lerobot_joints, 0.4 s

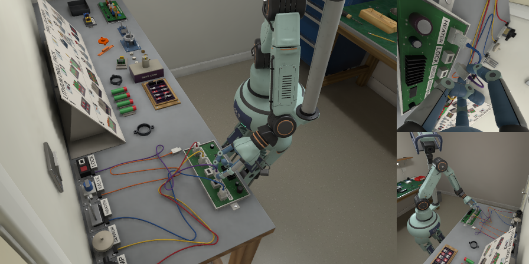R joints -61 26 128 82 -52 -25, 350 322 81, 77 -5 -63, 62 -11 77, 26, tips 0 28 102, 17 6 149, -15 6 148. Torso joints 261. Base. Camera 696 819 901, -32 -61 -73, -90 43 3
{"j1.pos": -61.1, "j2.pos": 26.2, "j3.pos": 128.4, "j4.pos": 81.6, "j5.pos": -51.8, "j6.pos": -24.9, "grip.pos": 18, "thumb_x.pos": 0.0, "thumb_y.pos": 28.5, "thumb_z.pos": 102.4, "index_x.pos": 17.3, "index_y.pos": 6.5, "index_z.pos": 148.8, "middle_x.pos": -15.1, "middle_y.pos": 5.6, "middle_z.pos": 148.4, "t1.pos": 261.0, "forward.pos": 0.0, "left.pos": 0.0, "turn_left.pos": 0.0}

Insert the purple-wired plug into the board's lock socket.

{"j1.pos": -62.7, "j2.pos": 31.2, "j3.pos": 126.0, "j4.pos": 83.2, "j5.pos": -57.1, "j6.pos": -25.6, "grip.pos": 8, "thumb_x.pos": 0.0, "thumb_y.pos": 28.4, "thumb_z.pos": 101.6, "index_x.pos": 5.5, "index_y.pos": 3.7, "index_z.pos": 144.3, "middle_x.pos": -3.6, "middle_y.pos": 3.8, "middle_z.pos": 144.3, "t1.pos": 261.0, "forward.pos": 0.0, "left.pos": 0.0, "turn_left.pos": 0.0}
